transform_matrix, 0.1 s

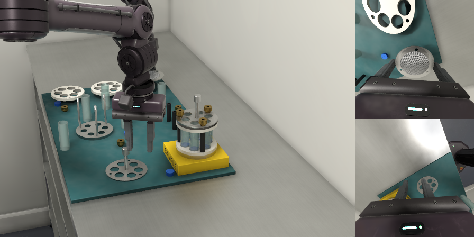R 451 -336 131, -1 0 -100, -89 46 0, 36. L 631 232 70, 11 -6 -99, 51 86 0, 103. Base. Camera 173 -1420 748, 29 85 -44, 95 -32 0
right matrix: -0.463 -0.887 -0.006 0.451 -0.887 0.463 -0.004 -0.336 0.007 0.004 -1.000 0.131; gripper: 0.036
left matrix: -0.856 0.506 0.106 0.631 0.502 0.863 -0.064 0.232 -0.123 -0.002 -0.992 0.070; gripper: 0.103
base: 0.000 0.000 0.000

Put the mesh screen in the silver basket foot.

right matrix: -0.463 -0.886 -0.006 0.451 -0.886 0.463 -0.004 -0.336 0.006 0.003 -1.000 0.132
left matrix: -0.856 0.507 0.104 0.606 0.503 0.862 -0.063 0.207 -0.121 -0.002 -0.993 0.106; gripper: 0.094
